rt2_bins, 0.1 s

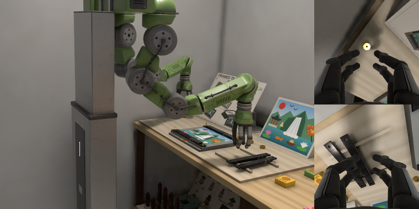R 430 -296 88, 1 1 -100, 39 92 2, 29, tips 18 -23 146, 18 22 146, -18 22 146, -18 -22 146. L 565 389 94, 0 0 -100, 61 -79 0, 33, tips 18 25 147, 18 -24 147, -18 -25 147, -18 25 147. Base. Camera -560 -1414 581, 45 86 -22, 89 -46 3

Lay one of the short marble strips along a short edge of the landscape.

0 124 110 128 128 129 152 196 128 127 129 128 131 129 128 131 129 128 127 129 128 128 128 128 128 128 189 128 128 128 128 128 128 128 128 128 128 128 128 128 128 128
